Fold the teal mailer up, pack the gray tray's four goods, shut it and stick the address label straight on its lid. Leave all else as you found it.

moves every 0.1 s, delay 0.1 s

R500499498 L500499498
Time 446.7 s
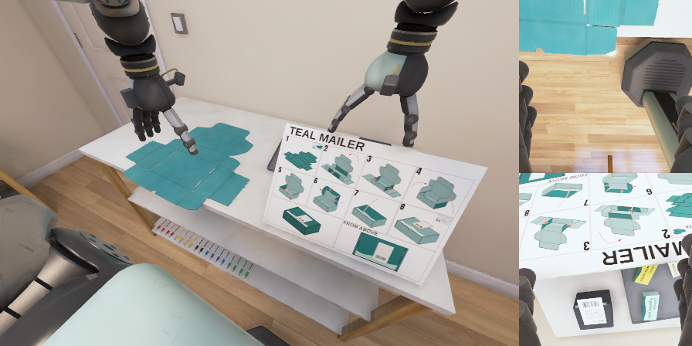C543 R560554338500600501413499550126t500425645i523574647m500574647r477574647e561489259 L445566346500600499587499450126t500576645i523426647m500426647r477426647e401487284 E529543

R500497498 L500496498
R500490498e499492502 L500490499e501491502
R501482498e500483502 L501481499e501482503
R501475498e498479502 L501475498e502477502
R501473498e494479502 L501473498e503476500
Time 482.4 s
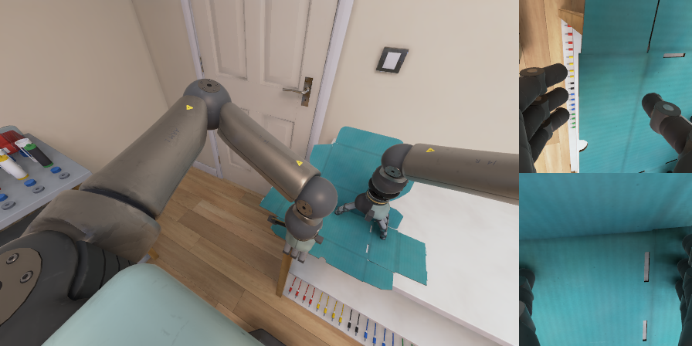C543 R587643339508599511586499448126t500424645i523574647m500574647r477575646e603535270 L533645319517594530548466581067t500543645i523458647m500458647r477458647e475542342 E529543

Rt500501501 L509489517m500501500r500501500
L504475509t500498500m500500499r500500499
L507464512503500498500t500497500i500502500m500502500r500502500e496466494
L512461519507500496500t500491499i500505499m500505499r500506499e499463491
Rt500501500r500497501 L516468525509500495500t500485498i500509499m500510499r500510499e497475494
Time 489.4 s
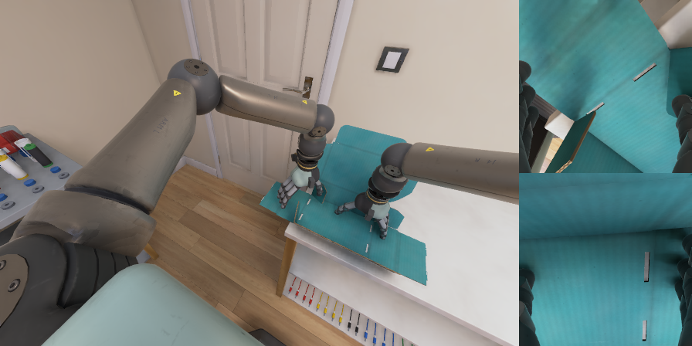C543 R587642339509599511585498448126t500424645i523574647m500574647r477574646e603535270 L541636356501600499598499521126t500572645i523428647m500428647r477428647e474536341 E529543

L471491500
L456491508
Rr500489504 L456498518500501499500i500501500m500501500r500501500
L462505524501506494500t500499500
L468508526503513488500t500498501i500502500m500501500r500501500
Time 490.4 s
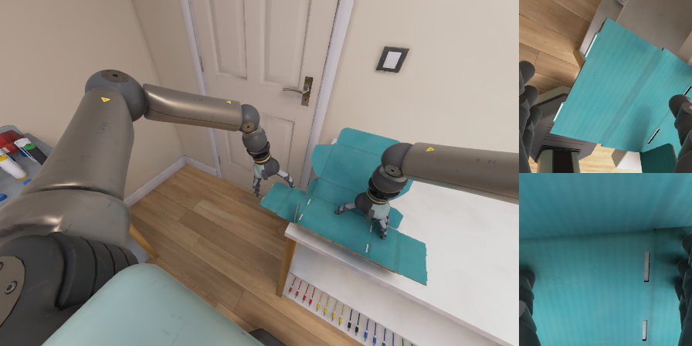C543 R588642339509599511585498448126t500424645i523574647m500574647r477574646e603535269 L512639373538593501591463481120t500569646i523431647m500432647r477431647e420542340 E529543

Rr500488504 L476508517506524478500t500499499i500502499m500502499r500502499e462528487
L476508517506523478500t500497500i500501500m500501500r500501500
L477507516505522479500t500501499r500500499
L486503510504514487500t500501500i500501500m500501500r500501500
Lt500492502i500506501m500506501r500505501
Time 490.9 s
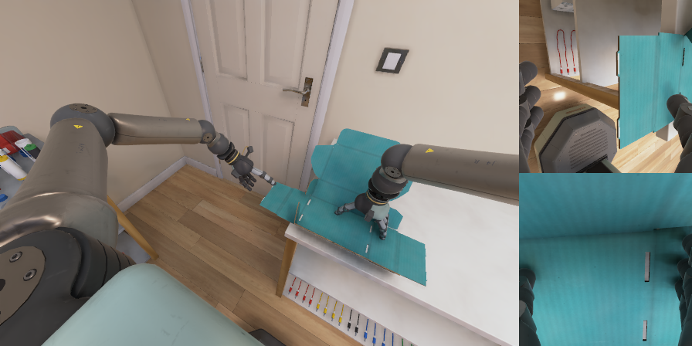C543 R588643339509599511585499448126t500424645i523574647m500574647r477575646e604535269 L500643382568572486555437445118t500568645i523433647m500432647r477432647e409553335 E529543

Lt500500499i500500499m500500499r500501500
Rt500507503 L501500499500500500500t500497500i500501500m500501500r500502500
Rr500487505 Lt500503498i500498499m500498499r500499499
hold
Rr500487504 Lt500502500r500499500
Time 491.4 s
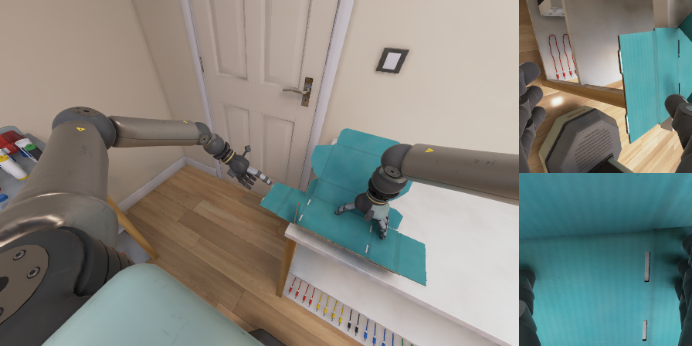C543 R588643339509599511585498448126t500425645i523574647m500574647r477574647e604535269 L500643382569571485553436444114t500567645i523435647m500434647r477435646e408553335 E529543

Lt500501500i500499500
hold
L502500498
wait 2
L500499500
hold
L496507502
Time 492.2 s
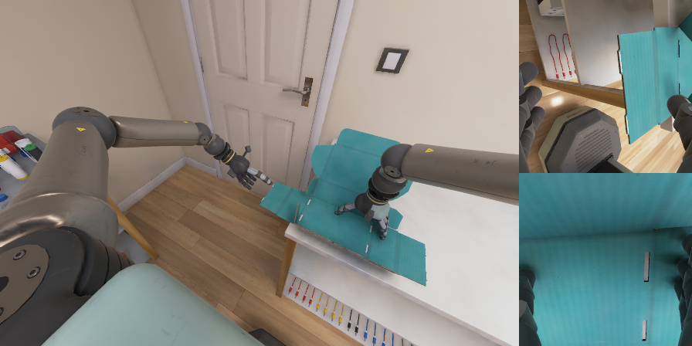C543 R588643339509599511585498448126t500424645i523574647m500574647r477574647e603535269 L500643382569571485553436444116t500567645i523434646m500434646r477434647e408553335 E529543

L488521507
L485532509
L489536506
L496539502
L503539499
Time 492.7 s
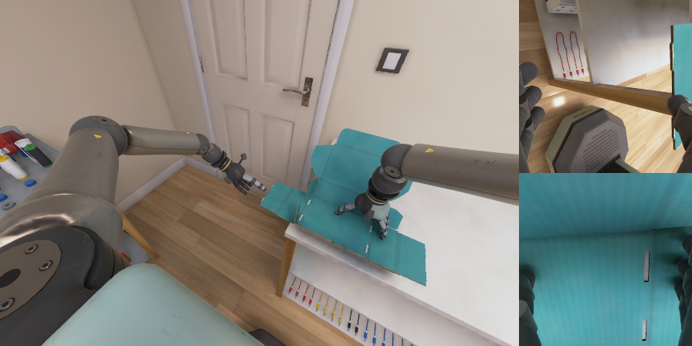C543 R588643339509599511585498448126t500424645i523574647m500574647r477574647e604535269 L494660385569570485553436444116t500567645i523434646m500434646r477434647e413561337 E529543

L510528494
L519507489
L521488488
Rt500508502 L516477490
L512472492
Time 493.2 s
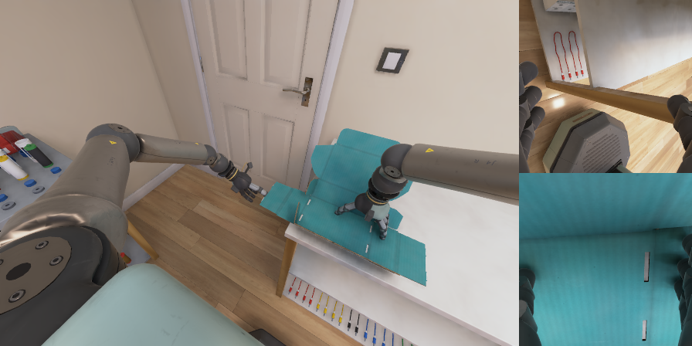C543 R588643339509599511585498448126t500424645i523574647m500574647r477574647e603535269 L502662380569571485553436444116t500567645i523434646m500434646r477434647e415563338 E529543

L513470491501499501500
Rt500508503 L517470488501499503500
L521471486502499504500
L524473485502499504500t500501500
L524474484502499504500e505484503
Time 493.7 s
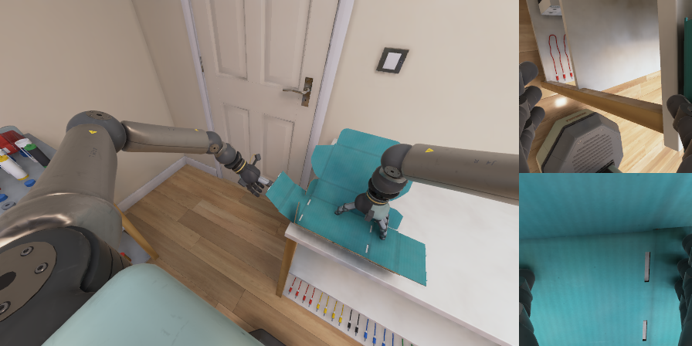C543 R588643339509599511585498448126t500424644i523574647m500574647r477574646e603535269 L511647374566574489557441443115t500567645i523434646m500434646r477434647e412555337 E529543

L525474483502499504500
Rt500508504 L525475483502499504500
L527478483502498504500
L529482482503498505500t500503499
Rr500487504 L514483491503498505500
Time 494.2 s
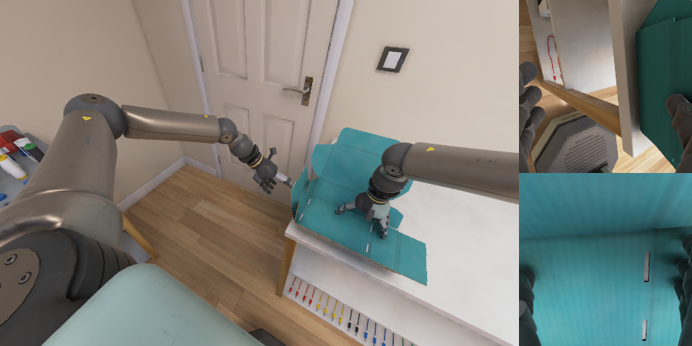C543 R588642339509599511585498448126t500424645i523574647m500574647r477574647e604535269 L525634366560579494563448442115t500566645i523434646m500434646r477434647e417547339 E529543

Rt500508503 L486481507503498505500
L466476517503496506500t500503499
L462471515503493509500
L467463509503488512500e491476491
L474456502503483515500e500470494
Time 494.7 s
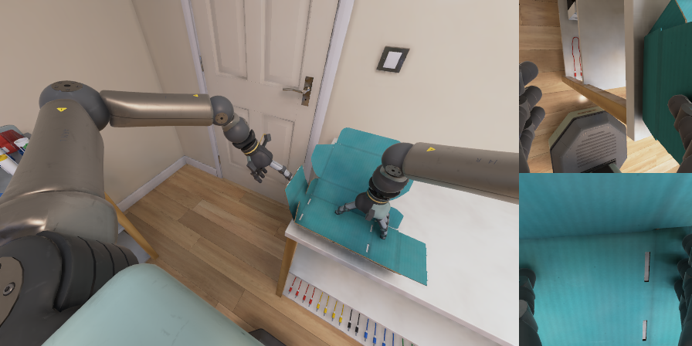C543 R588642339508599511586499448126t500425645i523574647m500574647r477574646e604535269 L511620371548587506576461448117t500569645i523434646m500434646r477434647e410538335 E529543

L488459490500478516500t500501500e515468500
L507472475495473515500t500499500e535469508
R501497496 L520482466492469514500t500498500i500501500m500501500e551470512
R501476496 L525485463492469513500e560465508
R501457496t500502500i500499500r500498501 L528490462491469512500e566462501
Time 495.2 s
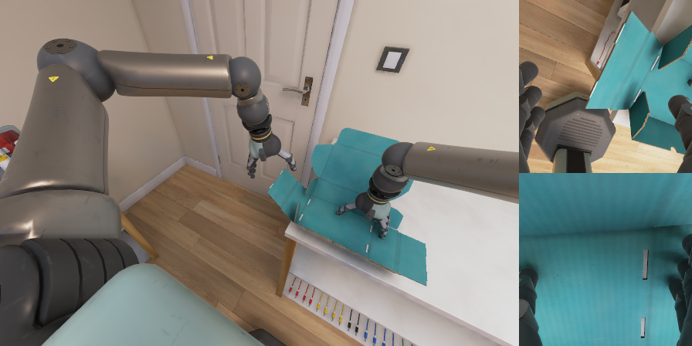C543 R587639338509599510586498448126t500430647i523574647m500574647r477564650e603532268 L513605359518597514598483495115t500568645i523435646m500435646r477434647e428521336 E529543

R500447492500502500500t500496498r500508498 L531496463490467511500e572467497
R503458481499505501500t500497498i500497500m500497500r500507497 L534503464488466510500t500499500r500501500e573477494
R507479469498508502500t500501500i500498501m500497501r500503498 L536506466488466510500e569488493
R509493462498510503500t500499499i500499500m500499500r500503498 L537507467488466510500e565496491
R509496460498512504500t500502499i500497500m500498500r500500499 L537507467488466510500e560501489
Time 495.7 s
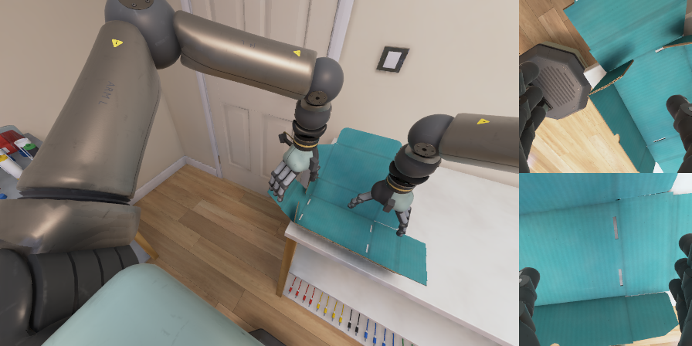C543 R590622326507599508580499439125t500429646i523572647m500571647r477570647e610521257 L531607340493600496583508556114t500566645i523435646m500435646r477435647e465510333 E529543

R508496459498512504500t500502499i500496499m500497499r500497499 L532515470490470508500e549513494
R507496458497511503500t500503499m500497499 L526528475492477506500
R506496459497511503500t500503499i500496499m500497499r500496499e519498472 L517542483495485504500
R507496460497512503500t500503500i500495500m500496500r500496500e519499470 L510551492
R507497459498512503500t500503500i500495500m500495500r500495500e519501468 L505550497
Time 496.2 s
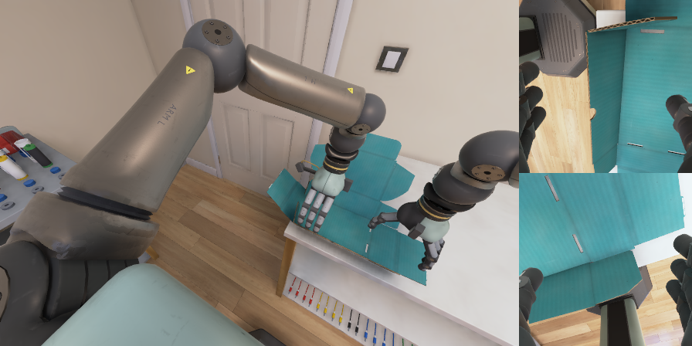C543 R593620304502600503564501423116t500433645i523565646m500566647r477565646e622520240 L543624328486597480555524580114t500566645i523435647m500435646r477435647e484523333 E529543

R505499456498513503500t500503500i500496500m500495500r500496500 L502542498
R500502455498515503500t500503500i500495500m500495500r500495500 L501533499
R495506457499516501500t500503500m500495500 L500526500
R493510457499517500500t500503500i500495500m500495500r500495500 L499518500
R492511457499518500500t500503500r500497500 L498507500
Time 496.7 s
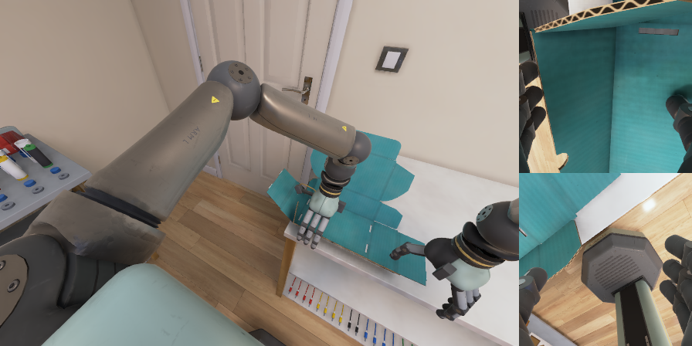C543 R593623281499600502540502408104t500437645i523558646m500559647r477558646e631524222 L544641328487597481556523580112t500565645i523435647m500435646r477435647e487533335 E529543

R493509467499514500500t500504500e507507481 Lt500502500
R496504485499507500500t500504500e502501493
Rt500501500i500499500m500499500r500498500
Rt500505501i500496501m500496501r500496501 Lt500502501
Rt500502499i500500501m500499500r500499500
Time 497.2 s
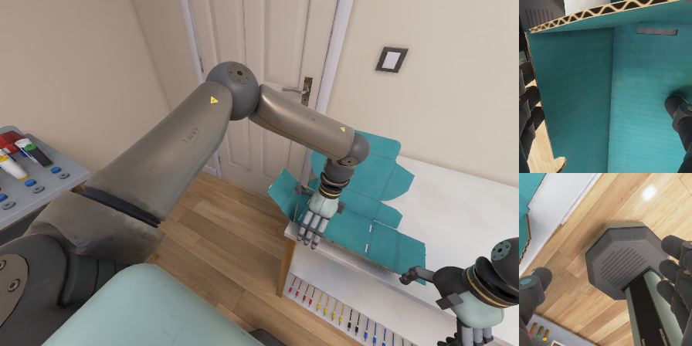C543 R592625272499600501527501404098t500441645i523555646m500556647r477555647e633526217 L545641329488598482556521580112t500565645i523435647m500435646r477435647e487533336 E529543

Ri500501500r500501500 Lt500504500
hold
R499499500t500499500m500501500 L498505500497500502500
Lt500505499
hold
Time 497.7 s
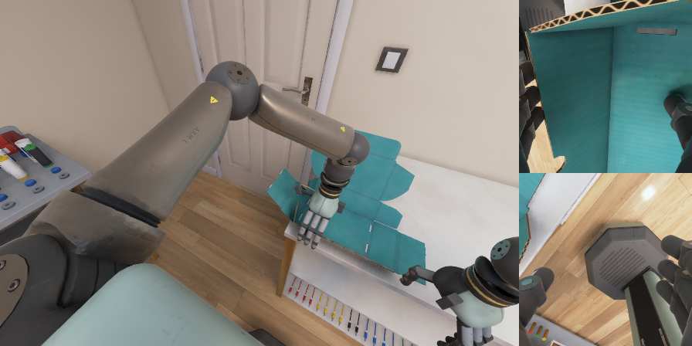C543 R592625272499600501527501404097t500442645i523556647m500556647r477556647e633526218 L545641329488598483556521580112t500565646i523435647m500435646r477435647e487533336 E529543

Lt500506499
hold
R499503501t500501500i500499500 Lt500507498
R496521507
R495538514500499500500i500499500 Lt500507498
R502535523i500501500 L498505500t500507498
R509521531t500499500m500501500r500501500e495509524
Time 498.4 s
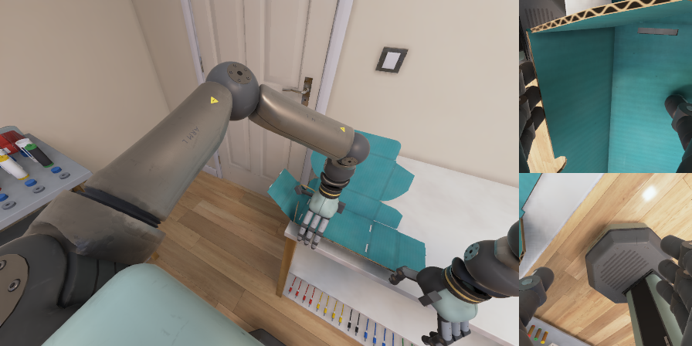C543 R592637278499600500528501404096t500443645i523556647m500556647r477556647e633532227 L545641329488598483556521580113t500565645i523435647m500435646r477435647e487533336 E529543

R512505537e492500522 Lt500508498
R510494540t500497500i500502500m500502500r500502500e490497523
R498488540t500495500i500503500m500503500r500503500e486495528
R483486537t500496500i500501500m500501500r500501500e482492532 Lt500502500
R468491528t500493499i500504500m500504500r500504500e480495533
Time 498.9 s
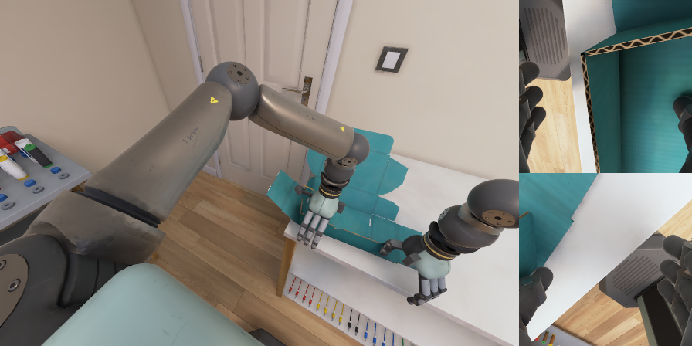C543 R592635298498600500528501404100t500441645i523558647m500558647r477558647e626530241 L545641329488598483556521580123t500576642i523435647m500435646r477435647e486533336 E529543

R459498518t500496499i500501500m500501500r500501500e480500532 Lt500495502
R459507504t500492499i500504500m500504500r500504500e485505525 Lt500492503
R468510495t500495499i500501500m500501500r500501500 Lt500489503
R499501495t500493499i500504500m500504500r500504500 Lt500487504
R531490499t500497499i500501500m500501500r500501500 Lt500486504
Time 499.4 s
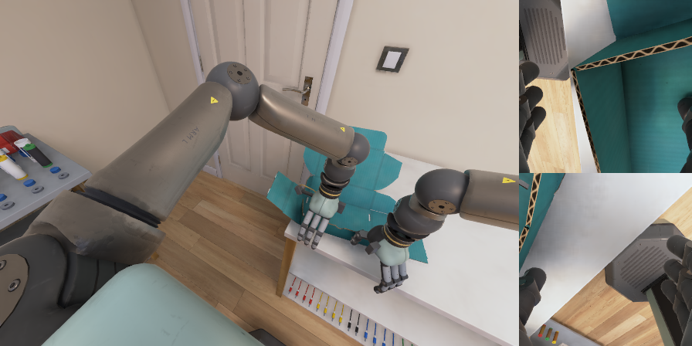C543 R578637301499600501528501404110t500434645i523562647m500562647r477562647e620531250 L545641329488598483556521580123t500576642i523435647m500435646r477435647e487533335 E529543

R546490491t500495499i500504500m500504500r500504500 Lt500484504
R547497482t500497500i500501500m500501500r500501500 Lt500483504
R544503485t500494499i500504500m500504500r500504500 Lt500483504
R543505495t500497500i500501500m500501500r500501500e510503482 Lt500489503i500502500m500502500r500501500
R544505509t500495499i500504500m500503500r500503500e503502495 L496504498t500493502i500501500m500501500r500500499
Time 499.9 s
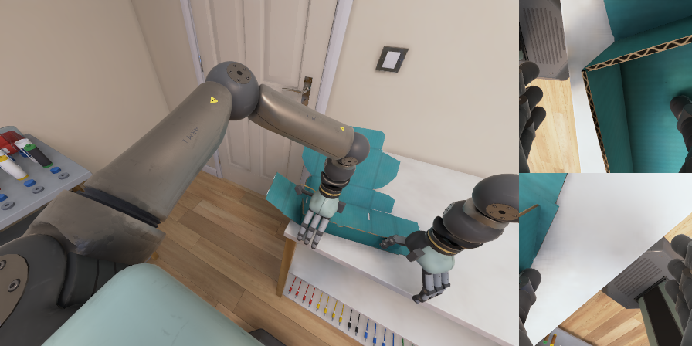C543 R602636296498600501528501404119t500429644i523566647m500566647r477566647e629531235 L545641329488598483556521580116t500569644i523435647m500435646r477435647e486533336 E529543

R545503520t500497500i500501500m500501500r500501500e499505505 L497504500i500502500m500503500r500502500
R543503526t500496500i500503500m500503500r500503500e498514512 L498505501t500490503i500504501m500504501r500504501
R541504529t500499500i500501500e495515518 L498505501t500491502
R537504533t500500501i500503500m500503500r500503500 L498505500t500490502i500505501m500504501r500504501
R532503537t500502501 L498506500t500494501i500502500m500502500r500502500
